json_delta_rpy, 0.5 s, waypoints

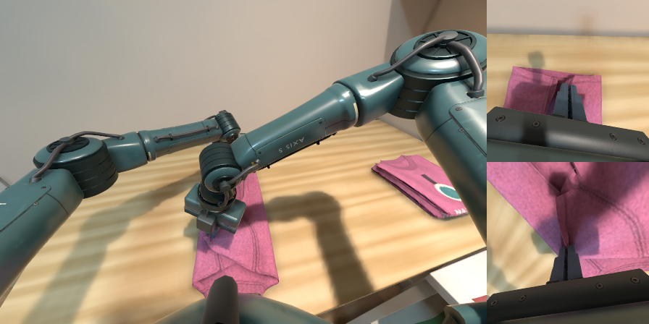R 341 45 822, 7 17 -98, -42 -89 -19, 3. L 661 -18 818, 59 -8 -80, -10 -99 2, 3. Base. Camera 115 -8 1205, 78 -7 -63, -9 -100 0

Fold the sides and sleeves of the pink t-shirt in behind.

{"right": {"position": {"x": -0.8, "y": 3.9, "z": -1.8}, "grip": 0.05}, "left": {"position": {"x": 2.4, "y": 5.6, "z": -0.2}, "grip": 0.05}, "base": {"forward": -0.3, "left": 0.0, "turn_left": 0.0}}
